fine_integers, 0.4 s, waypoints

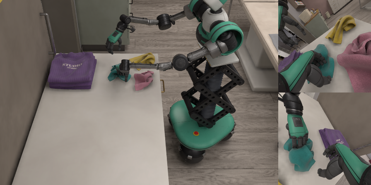R 658 -131 928, 0 -1 -100, 85 53 0, 50, tips 15 14 124, 20 79 125, 4 79 126, -13 80 122, -28 82 109. L 616 31 819, 0 -8 -100, -2 100 -8, 46, tips 15 -16 124, 21 -76 125, 4 -77 125, -12 -78 122, -27 -80 109. Base. Camera 810 1646 2139, -13 -73 -67, -99 17 1
65845,-13072,92845,15160,27470,-82,4979,1515,1434,12441,2049,7897,12550,371,7930,12566,-1261,8015,12150,-2793,8201,10931,61587,3080,81890,276,-31382,1212,4573,1450,-1550,12391,2110,-7585,12541,443,-7661,12518,-1231,-7842,12169,-2738,-8046,10892,0,0,0

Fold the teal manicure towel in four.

65913,-13084,92811,15162,27475,-85,4961,1538,1443,12439,2051,7902,12548,368,7924,12564,-1264,7949,12148,-2789,8187,10932,61530,2554,81525,281,-31327,1984,4717,1392,-1466,12400,2116,-7895,12542,340,-7860,12513,-1243,-7769,12178,-2755,-7964,10914,24,12,-8
